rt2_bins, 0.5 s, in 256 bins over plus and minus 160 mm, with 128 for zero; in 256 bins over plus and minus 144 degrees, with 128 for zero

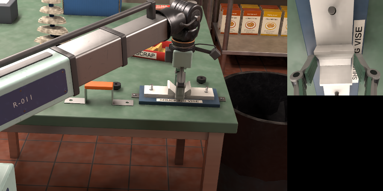R 574 -494 28, 0 0 -100, -100 0 0, 64. Base. Camera -663 -397 653, 89 0 -46, 2 -100 4

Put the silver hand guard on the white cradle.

0 119 175 169 128 128 128 84 128 128 128
